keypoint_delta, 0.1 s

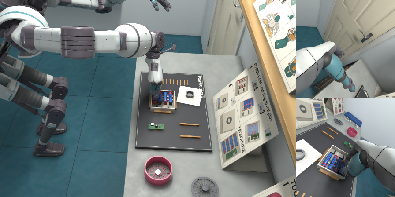R 77 1058 1065, 1 100 -1, -3 -1 -100, 9, tips 22 37 153, 23 79 155, 9 54 93. L 114 880 1553, 62 46 -63, -52 -37 -77, 119, tips 21 14 152, 30 -130 154, 6 -130 154. Base. Camera 1131, 3 72 69, 100 -4 0

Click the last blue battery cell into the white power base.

R500509500499501504499501495t500500499i500500500m500500500 L500500500 B500500500
